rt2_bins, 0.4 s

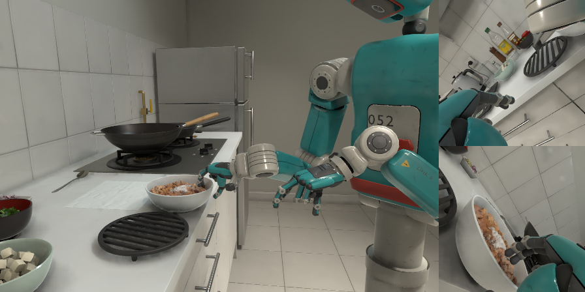R 264 -317 64, 9 -49 -87, 30 -82 49, 36, tips 10 8 82, 16 54 82, 4 54 83, -6 26 43, -14 26 39. L 249 -71 95, 22 -27 -94, -84 43 -32, 63, tips 10 8 81, 15 -67 83, 4 -70 83, -7 -26 43, -14 -26 39. Camera 655 258 307, -58 -79 -20, -80 60 -2

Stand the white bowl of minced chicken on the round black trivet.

0 130 107 156 167 115 116 110 128 128 128 128 128 128 128 128 128 128 128 128 128 128 128 133 100 130 113 105 92 0 128 128 128 128 128 128 128 128 128 128 128 128 128 128 128
